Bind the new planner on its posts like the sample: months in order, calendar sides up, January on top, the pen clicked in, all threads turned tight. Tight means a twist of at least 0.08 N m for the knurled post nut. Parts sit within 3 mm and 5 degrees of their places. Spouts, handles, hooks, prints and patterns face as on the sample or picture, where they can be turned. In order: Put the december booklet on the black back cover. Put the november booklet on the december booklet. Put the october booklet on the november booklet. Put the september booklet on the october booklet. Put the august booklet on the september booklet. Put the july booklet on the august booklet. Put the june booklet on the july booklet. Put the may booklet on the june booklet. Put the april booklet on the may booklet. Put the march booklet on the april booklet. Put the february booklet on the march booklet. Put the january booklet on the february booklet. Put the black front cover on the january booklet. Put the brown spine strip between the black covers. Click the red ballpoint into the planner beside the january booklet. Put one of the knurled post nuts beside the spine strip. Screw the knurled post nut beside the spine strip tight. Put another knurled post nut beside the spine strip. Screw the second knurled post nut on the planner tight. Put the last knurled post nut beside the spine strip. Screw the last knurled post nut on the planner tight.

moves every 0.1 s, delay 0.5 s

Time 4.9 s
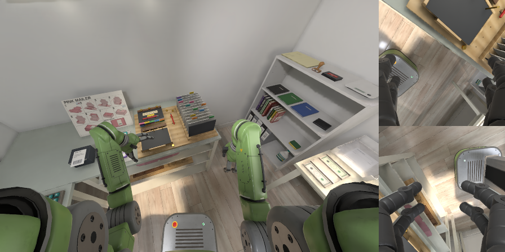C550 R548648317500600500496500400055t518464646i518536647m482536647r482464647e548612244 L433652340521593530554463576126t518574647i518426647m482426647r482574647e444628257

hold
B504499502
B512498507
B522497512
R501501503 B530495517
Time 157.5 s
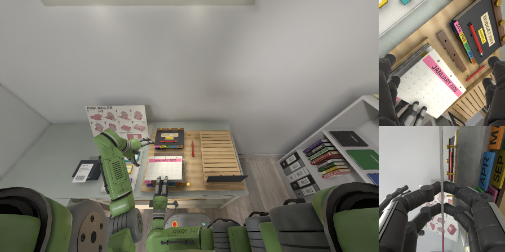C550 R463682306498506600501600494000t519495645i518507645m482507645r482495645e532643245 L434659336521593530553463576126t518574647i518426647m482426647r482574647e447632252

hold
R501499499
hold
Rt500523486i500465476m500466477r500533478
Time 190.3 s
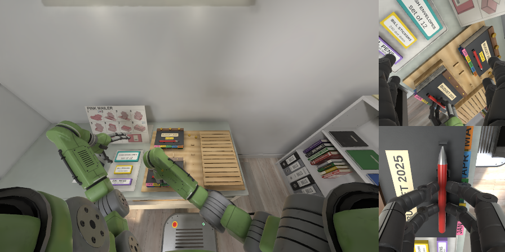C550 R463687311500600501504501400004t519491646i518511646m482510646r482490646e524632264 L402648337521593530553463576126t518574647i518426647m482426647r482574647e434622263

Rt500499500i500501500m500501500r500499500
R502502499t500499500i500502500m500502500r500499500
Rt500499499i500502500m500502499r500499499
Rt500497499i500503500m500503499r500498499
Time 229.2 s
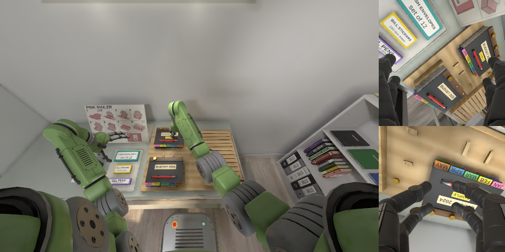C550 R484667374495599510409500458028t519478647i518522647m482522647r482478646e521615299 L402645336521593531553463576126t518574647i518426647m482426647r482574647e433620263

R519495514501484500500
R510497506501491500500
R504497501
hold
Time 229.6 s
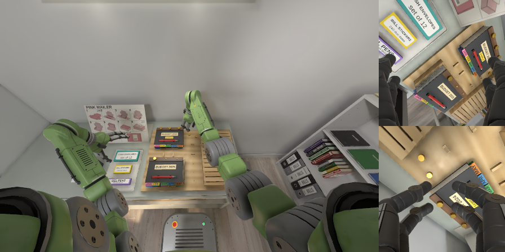C550 R501663390491599505447499415028t519478647i518522647m482522647r482478646e529602313 L402645336521593530553463576126t518574647i518426647m482426647r482574647e433620263

R501499498
hold
R501503498e499501502 L501503499e499504501
R501510498e500508502 L501510499e499511501
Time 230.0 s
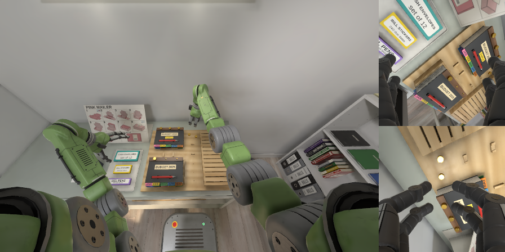C550 R508662395489599504465500406028t519478647i518522647m482522647r482478646e532598317 L402645336521593530553463576126t518574647i518426647m482426647r482574647e433620263

R501518498e500515502 L501517499e500518501
R501523499e500519502 L501522499e500522501
R501524499e500521502 L501524499e500524501
R501525498e500522502 L501525499e500525501
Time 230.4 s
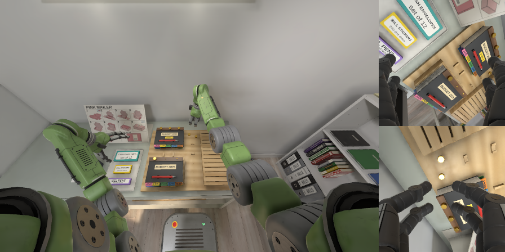C550 R508662395489599504465500406028t519478647i518522647m482522647r482478646e532598317 L402645336521593530553463576126t518574647i518426647m482426647r482574647e433621263

R501522498e500522501 L501522499e500523501
R501521498e500521502 L501522499e500523501
R501521498e500521502 L501522499e500523501
R501522498e500521502 L501521499e499523501
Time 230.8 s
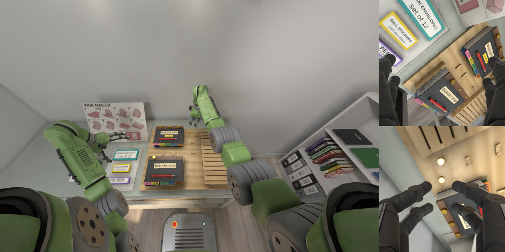C550 R508663395490599504465500406028t519478647i518522646m482522647r482478646e532598317 L402646336521593530553463576126t518574647i518426647m482426647r482574647e433621263

R501521499e500521502 L501520499e499522501
R501520499e500521502 L501520499e499522501
R501517499e500520501 L501518499e499521502
R501512498e500516501 L501512499e499515502
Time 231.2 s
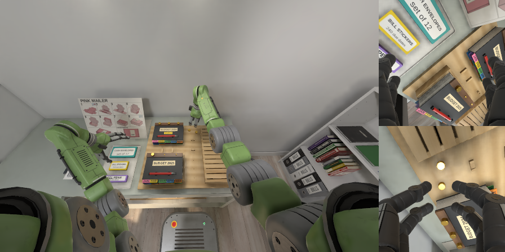C550 R508663395490599504465500406028t519478647i518522647m482522647r482478646e532599317 L402647336521593530553463576126t518574647i518426647m482426647r482574647e433622263

Re500507501 Le499508501
hold
hold
hold
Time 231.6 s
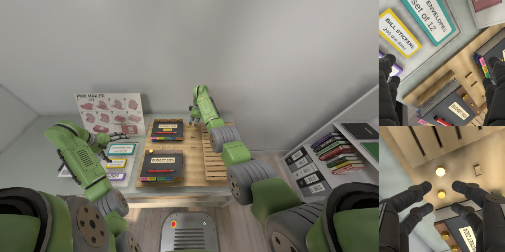C550 R508663395490599504465500406028t519478647i518522647m482522647r482478646e532599317 L402647336521593530553463576126t518574647i518426647m482426647r482574647e433622263

hold
R502507500
R502514500
R502516500
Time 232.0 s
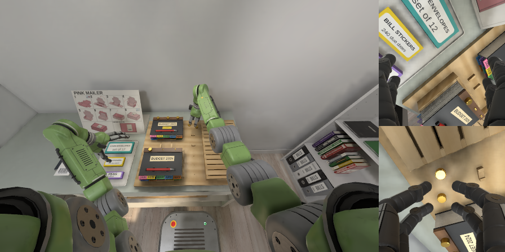C550 R508662395489599504465500406028t519478647i518522646m482522647r482478646e532598317 L402645336521593531553463576126t518574647i518426647m482426647r482574647e433620263

R502514499
R502511499500500500500
R502510498
R501509499
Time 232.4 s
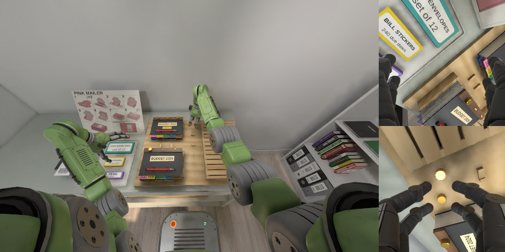C550 R508663396490599504465500406028t519478647i518522647m482522647r482478646e532598317 L402646336521593530553463576126t518574647i518426647m482426647r482574647e433620263

R501508498
R501504498
hold
Rt500499500
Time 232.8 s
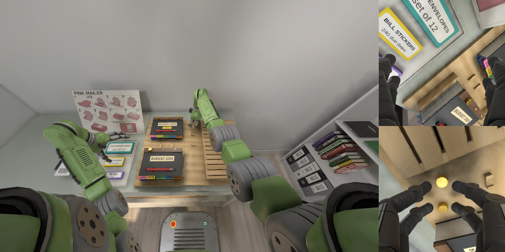C550 R508670396490599504465500406028t519478647i518522647m482522647r482478646e532597319 L402645336521593530553463576126t518574647i518426647m482426647r482574647e433620263

Rt500502500i500498500m500497500r500502500 L501499499
Rt500505500i500496500m500495500r500504500
hold
Rt500505500i500496500m500495500r500504500
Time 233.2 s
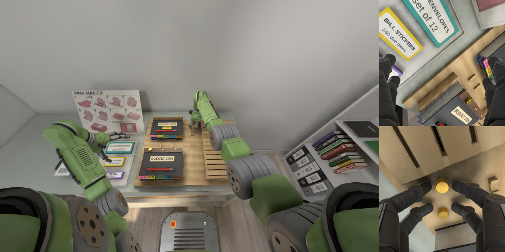C550 R508673396490599504465500406028t519479646i518523646m482522647r482478646e532597319 L402645336521593530553463576126t518574647i518426647m482426647r482574647e433620263

Rt500504500i500496500m500495500r500504500
Ri500496500r500504500
Ri500496500
Rt500503499i500497499m500497499r500502499
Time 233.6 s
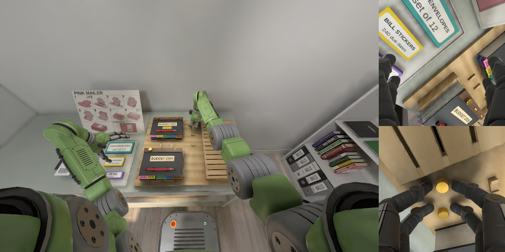C550 R508673396490599504465500406022t519482646i518520646m482518647r482481646e532597319 L402645336521593530553463576126t518574647i518426647m482426647r482574647e433620263

Rt500506497i500492497m500493497r500507497
Rt500510496i500487495m500488495r500511495
hold
hold
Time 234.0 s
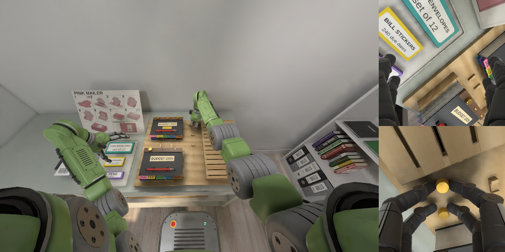C550 R508673396490599504465500406017t519484647i518518647m482514647r482485646e532597319 L402645336521593530553463576126t518574647i518426647m482426647r482574647e433620263

R501498498i500487496 L501497499
R501492498e500492501 L501492499e500492501
R501483499t500507497i500489496m500498499r500502499e500482501 L501484499e500484500
R501475499t500504499i500493498m500501501r500499501e500476501 L501476498e500477501
R502471497i500495498m500503501r500497502e500477500 L501471498e499475502
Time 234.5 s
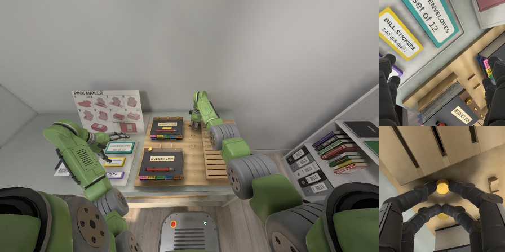C550 R508673396490599504465500406014t519486646i518517646m482506643r482493643e532597319 L402645336521593530553463576126t518574647i518426647m482426647r482574647e433620263

R502470497t500504499e500476500 L501471498e499474502
R501474498e500474501 L501474499e499476501
R501478498e500474502 L501478499e500478501
R501478499e500475502 L501478499e500478501
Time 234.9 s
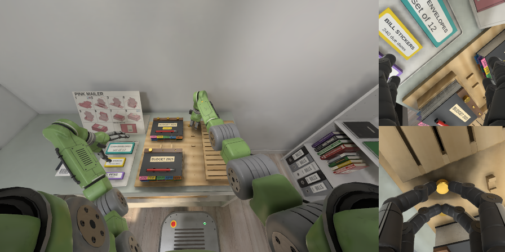C550 R508672396490599504465500406014t519486646i518516646m482506643r482493643e532596319 L402645336521593531553463576126t518574647i518426647m482426647r482574647e433618263

R501477498e500476501 L501478499e500478501
R501480498e500475502 L501480499e500480501
R501486498e499478503 L501487499e500485500
Le500493500
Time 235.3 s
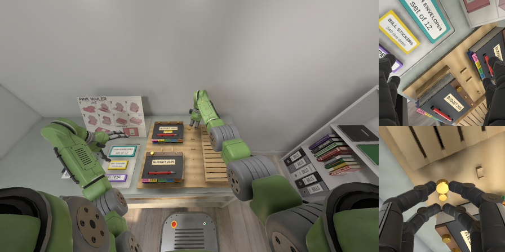C550 R508671396490599504465500406015t519486647i518517646m482508644r482490645e532596319 L402643336521593531553463576126t518574647i518426647m482426647r482574647e433618263

R501498498
hold
hold
hold
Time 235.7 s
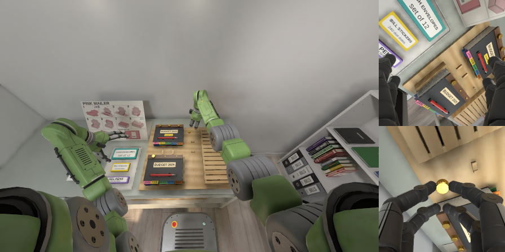C550 R508672396490599504465500406015t519486647i518517646m482508644r482490645e532596319 L402644336521593530553463576126t518574647i518426647m482426647r482574647e433619263

R499497495500490500500 L501498498
R497495492500480500500
R495494488500471500500
R494494486500464500500i500494498m500499500r500501499
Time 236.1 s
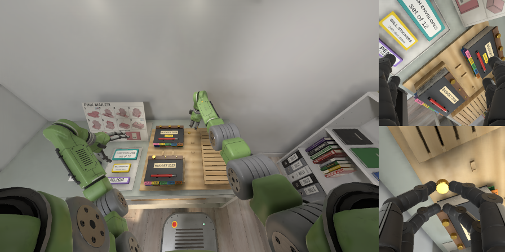C550 R508673396490599504465500406015t519486647i518517646m482508644r482490645e532597319 L402645336521593530553463576126t518574647i518426647m482426647r482574647e433620263

R492493485500459500500
R491493483500455500500t500506498i500492498m500498500r500502499
R489494479500453500500i500491497m500497499r500503499
R486495474500453500500t500507497i500489496m500496498r500504499
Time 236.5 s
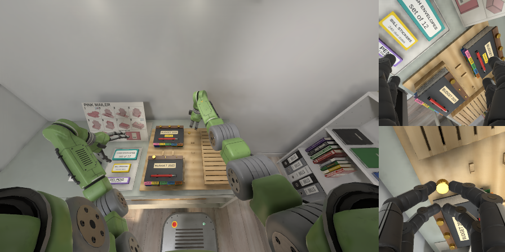C550 R507671394489599502483500401015t519486647i518517646m482508644r482490645e531597318 L402645336521593530553463576126t518574647i518426647m482426647r482574647e433619263

R481496469500453500500t500508497i500488496m500496498r500504499
R478498464500454500500t500509497i500487496m500494498r500505499
R477499462500454500500m500495498
R477499462499453500500i500488496
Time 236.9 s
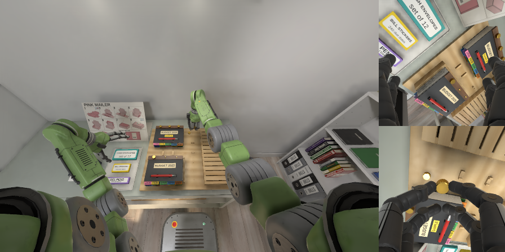C550 R503669388490599495543500410015t519486647i518517646m482507644r482491644e529597316 L402645336521593530553463576126t518574647i518426647m482426647r482574647e433619263

R477498463499453500500t500507497i500490496m500498499r500502499
R477499462499453500500t500505498i500492497m500500501r500499500
R478499462500453500500t500504499i500494499m500502501r500498501
R478499462500454500500t500504499i500495499m500503501r500497501
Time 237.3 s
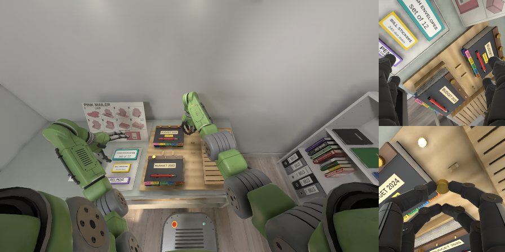C550 R495668375495599491590500456014t519486647i518516646m482506644r482493644e524601307 L402645336521593530553463576126t518574647i518426647m482426647r482574647e433619263

R477499462499453500500t500503499i500496499r500497501
R477499463499454500500m500503501r500497501
R479499465499457500500t500502499i500497499r500497501
R482500469500463500500m500502501
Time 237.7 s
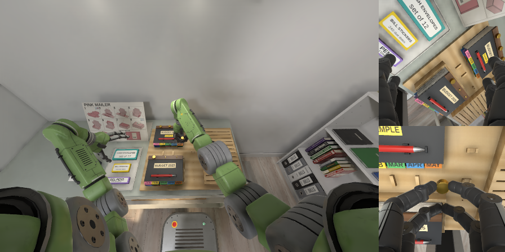C550 R485668360503599490597500523014t519486647i518517646m482507644r482492644e520602296 L402645336521593530553463576126t518574647i518426647m482426647r482574647e433619263

R486501477500472500500
R491504484499480500500t500503499i500496499
R496509491499489500500i500495498m500499499r500501499
R499513496t500504498
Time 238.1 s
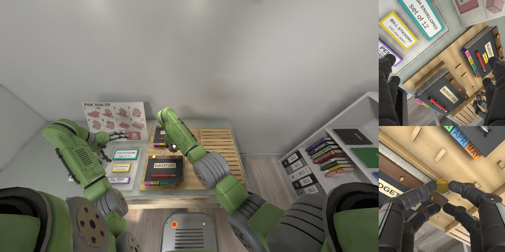C550 R475668345508599494562500579016t519486647i518517647m482509645r482489645e517602286 L402645336521593530553463576126t518574647i518426647m482426647r482574647e433619263

R501509499
Ri500494498m500499499r500501499
Rm500499500r500501500
Rt500504499i500493498m500499500r500501500
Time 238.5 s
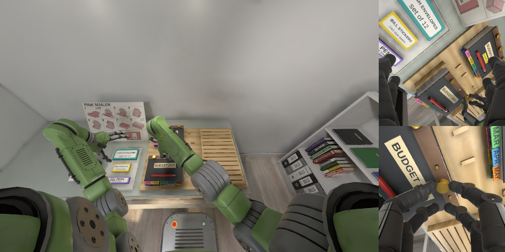C550 R470669336511599497528500596016t519486647i518517647m482511646r482488646e515603281 L402645337521593530553463576126t518574647i518426647m482426647r482574647e433619264

Rt500505499m500498500r500502500
R499500499
R496500500500501500500m500499500r500501500
R494501501500502500500
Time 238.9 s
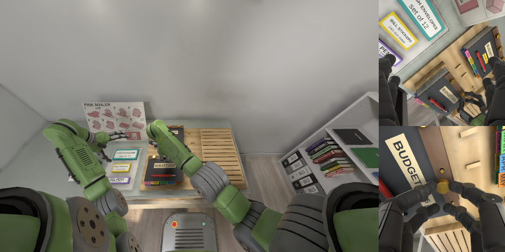C550 R470672336511599497527500596015t519486646i518517647m482509645r482489645e515604281 L402645336521593530553463576126t518574647i518426647m482426647r482574647e433619263

R493501501
R494501500501501501500
R496501500501501501500t500503498i500495498m500501500r500499500
R499502499t500503499i500496499m500502501r500498501
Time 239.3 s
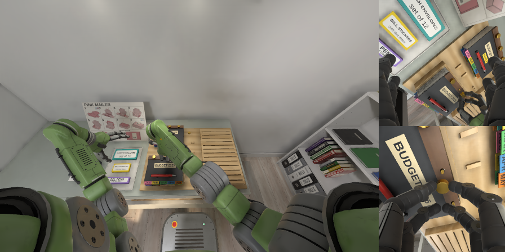C550 R469673336511599497527500596015t519486647i518517647m482507645r482491645e515604281 L402645336521593530553463576126t518574647i518426647m482426647r482574647e433619263

R500502499500501500500t500502499m500503501r500497501
R501503499t500503498i500495498m500501500r500499500
R501504499t500504499
R501503499i500494498
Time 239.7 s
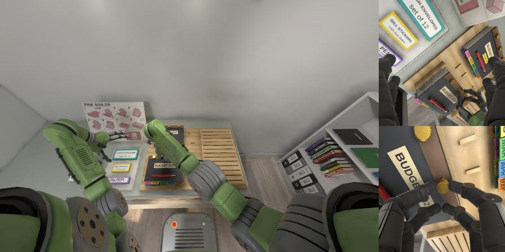C550 R466674336510599497530500596015t519486647i518517647m482507645r482491645e513604282 L402645336521593530553463576126t518574647i518426647m482426647r482574647e434619263

R501502499t500504499m500499500r500501500
R501501499
hold
hold
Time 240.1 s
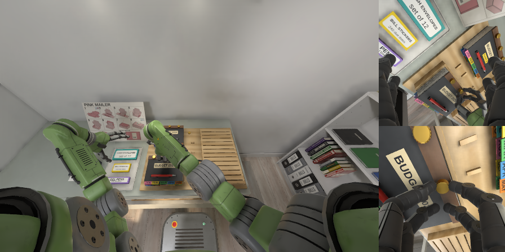C550 R466675337510599497530500595015t519486646i518517646m482509645r482489645e512605283 L402645336521593530553463576126t518574647i518426647m482426647r482574647e433619263

hold
hold
R500500497500516500500
R499499495500534500500
R498499494500548501500
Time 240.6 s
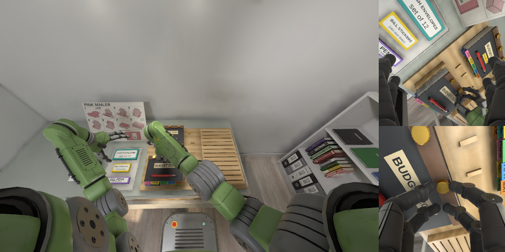C550 R466676337510599497530500595015t519486647i518517647m482508645r482490645e512605283 L402645336521593530553463576126t518574647i518426647m482426647r482574647e434619263

R497500494500555501500
R496500495500558500500
R495499495500558500500i500495498m500501500r500499500
R494499497500558500500
R494500498499559501500i500494498
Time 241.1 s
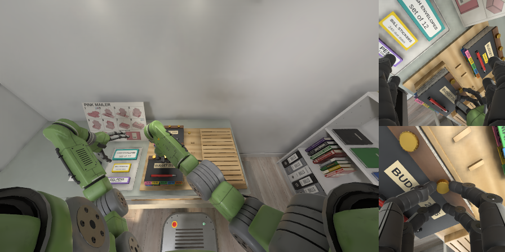C550 R465676335508599493566500575015t519486647i518517647m482508645r482490645e513607283 L402645336521593530553463576126t518574647i518426647m482426647r482574647e434619263

R494499500499559501500t500505498i500493498m500499499r500501499
R495499501500559500500t500506498i500491498m500497499r500503499
R496499503500559500500t500507497i500491497m500496498r500504498
R497500504500559501500t500509497i500490497m500495499r500505499
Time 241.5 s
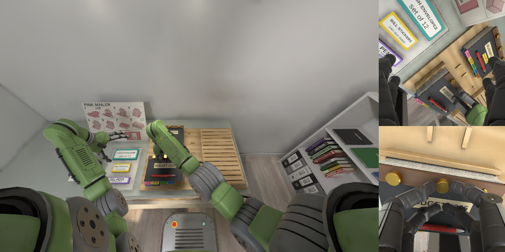C550 R462676334500599490600500500016t519486647i518517646m482509645r482490645e514612283 L402645336521593530553463576126t518574647i518426647m482426647r482574647e434619263

R498500505500559501500t500508497i500492497m500497499r500503499
R499499506500559500500m500499500r500501500e501505497
R501499505500559500500t500507498i500494498
R502500505500559500500t500506498i500495498m500501500r500499500
